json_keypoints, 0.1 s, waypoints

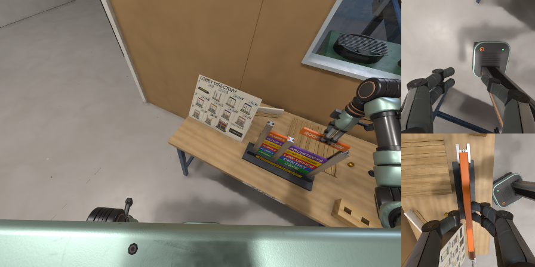R 478 -497 355, -5 3 -100, -87 50 6, 6, tips 0 -12 145, 12 11 146, -12 12 146. L 154 252 200, 0 3 -100, -4 -100 -3, 49, tips 0 34 146, 12 -32 146, -12 -32 146. Base. Camera 125 1 902, 55 1 -83, 2 -100 0
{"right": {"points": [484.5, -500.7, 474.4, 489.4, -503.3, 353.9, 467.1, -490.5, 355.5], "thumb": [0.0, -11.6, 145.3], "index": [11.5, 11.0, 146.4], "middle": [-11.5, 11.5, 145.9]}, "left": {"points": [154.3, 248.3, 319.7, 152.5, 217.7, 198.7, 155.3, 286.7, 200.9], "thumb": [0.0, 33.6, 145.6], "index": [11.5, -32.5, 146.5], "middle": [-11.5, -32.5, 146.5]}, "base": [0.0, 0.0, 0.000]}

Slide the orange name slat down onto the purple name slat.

{"right": {"points": [483.7, -501.7, 458.4, 486.9, -503.6, 338.0, 469.5, -493.7, 339.1], "thumb": [0.0, 10.8, 134.0], "index": [11.5, -11.1, 135.2], "middle": [-11.5, -6.9, 136.5]}, "left": {"points": [152.3, 247.3, 320.2, 150.9, 216.5, 199.1, 153.2, 286.0, 201.4], "thumb": [0.0, 33.1, 145.5], "index": [11.5, -32.8, 146.5], "middle": [-11.5, -32.8, 146.5]}, "base": [0.0, -0.3, 0.001]}
